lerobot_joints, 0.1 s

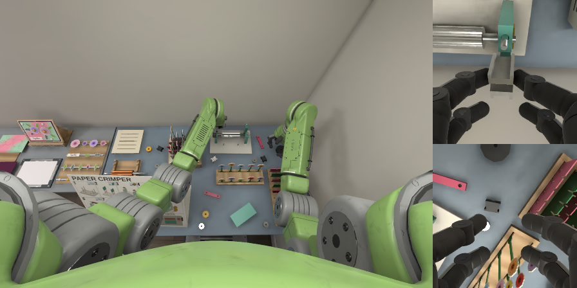R joints 12 -14 49 71 130 134 -96, 461 -281 170, 0 0 -100, -83 -56 0, 32, tips 18 -24 147, 18 24 146, -18 24 146, -18 -23 146. L joints -22 16 19 59 149 87 87, 622 3 132, 37 -4 -93, 2 100 -4, 15, tips 18 13 147, 18 -18 149, -18 -23 146, -18 23 147. Torso joints 848. Base. Head 0 62. Camera 98 -1 895, 47 0 -88, 0 -100 0
{"right_j1.pos": 12.4, "right_j2.pos": -14.3, "right_j3.pos": 49.3, "right_j4.pos": 70.8, "right_j5.pos": 130.4, "right_j6.pos": 134.2, "right_j7.pos": -96.0, "right_grip.pos": 26, "right_thumb_x.pos": 18.3, "right_thumb_y.pos": -24.2, "right_thumb_z.pos": 146.8, "right_index_x.pos": 18.4, "right_index_y.pos": 24.0, "right_index_z.pos": 146.1, "right_middle_x.pos": -18.4, "right_middle_y.pos": 24.1, "right_middle_z.pos": 146.3, "right_ring_x.pos": -18.4, "right_ring_y.pos": -23.4, "right_ring_z.pos": 146.3, "left_j1.pos": -22.3, "left_j2.pos": 16.4, "left_j3.pos": 19.2, "left_j4.pos": 59.1, "left_j5.pos": 148.5, "left_j6.pos": 87.1, "left_j7.pos": 86.6, "left_grip.pos": 12, "left_thumb_x.pos": 18.4, "left_thumb_y.pos": 12.9, "left_thumb_z.pos": 146.9, "left_index_x.pos": 18.4, "left_index_y.pos": -18.4, "left_index_z.pos": 148.7, "left_middle_x.pos": -18.4, "left_middle_y.pos": -23.4, "left_middle_z.pos": 146.4, "left_ring_x.pos": -18.4, "left_ring_y.pos": 23.0, "left_ring_z.pos": 146.5, "t1.pos": 847.5, "forward.pos": 0.0, "left.pos": 0.0, "turn_left.pos": 0.0, "pan.pos": 0.0, "tilt.pos": 62.0}

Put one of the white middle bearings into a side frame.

{"right_j1.pos": 12.4, "right_j2.pos": -14.3, "right_j3.pos": 49.3, "right_j4.pos": 70.9, "right_j5.pos": 130.4, "right_j6.pos": 134.2, "right_j7.pos": -96.0, "right_grip.pos": 26, "right_thumb_x.pos": 18.3, "right_thumb_y.pos": -24.5, "right_thumb_z.pos": 146.3, "right_index_x.pos": 18.4, "right_index_y.pos": 24.0, "right_index_z.pos": 146.0, "right_middle_x.pos": -18.4, "right_middle_y.pos": 24.2, "right_middle_z.pos": 146.4, "right_ring_x.pos": -18.4, "right_ring_y.pos": -23.3, "right_ring_z.pos": 146.3, "left_j1.pos": -20.8, "left_j2.pos": 16.0, "left_j3.pos": 18.4, "left_j4.pos": 59.2, "left_j5.pos": 152.8, "left_j6.pos": 84.5, "left_j7.pos": 84.5, "left_grip.pos": 1, "left_thumb_x.pos": 18.4, "left_thumb_y.pos": -0.1, "left_thumb_z.pos": 141.1, "left_index_x.pos": 18.4, "left_index_y.pos": 0.5, "left_index_z.pos": 141.9, "left_middle_x.pos": -18.4, "left_middle_y.pos": -23.7, "left_middle_z.pos": 146.4, "left_ring_x.pos": -18.4, "left_ring_y.pos": 23.2, "left_ring_z.pos": 146.6, "t1.pos": 847.5, "forward.pos": -0.1, "left.pos": -0.1, "turn_left.pos": 0.0, "pan.pos": 0.0, "tilt.pos": 62.0}
